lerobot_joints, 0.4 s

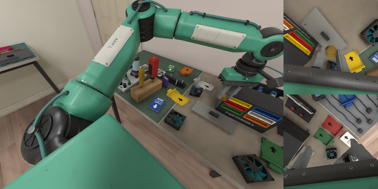R joints 141 47 -127 89 -58 94 72, 583 -348 283, 0 0 -100, -64 -77 0, 96. L joints 114 17 -103 91 113 -84 107, 573 4 155, 0 0 -100, -60 80 0, 26. Torso joints 481. Base. Camera 114 54 474, 51 48 -71, 68 -73 0
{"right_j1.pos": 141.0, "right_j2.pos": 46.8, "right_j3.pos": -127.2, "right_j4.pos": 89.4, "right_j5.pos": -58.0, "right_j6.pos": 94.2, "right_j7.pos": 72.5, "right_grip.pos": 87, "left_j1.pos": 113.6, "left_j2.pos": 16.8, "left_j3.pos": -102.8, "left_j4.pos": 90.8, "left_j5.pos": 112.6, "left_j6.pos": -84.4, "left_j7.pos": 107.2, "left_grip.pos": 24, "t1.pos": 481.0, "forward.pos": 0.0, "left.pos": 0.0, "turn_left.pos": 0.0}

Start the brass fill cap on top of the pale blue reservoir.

{"right_j1.pos": 141.0, "right_j2.pos": 46.8, "right_j3.pos": -127.2, "right_j4.pos": 89.3, "right_j5.pos": -58.0, "right_j6.pos": 94.3, "right_j7.pos": 72.4, "right_grip.pos": 87, "left_j1.pos": 118.9, "left_j2.pos": 28.2, "left_j3.pos": -104.8, "left_j4.pos": 95.7, "left_j5.pos": 115.2, "left_j6.pos": -87.7, "left_j7.pos": 117.6, "left_grip.pos": 17, "t1.pos": 480.3, "forward.pos": 0.0, "left.pos": 0.0, "turn_left.pos": 0.0}
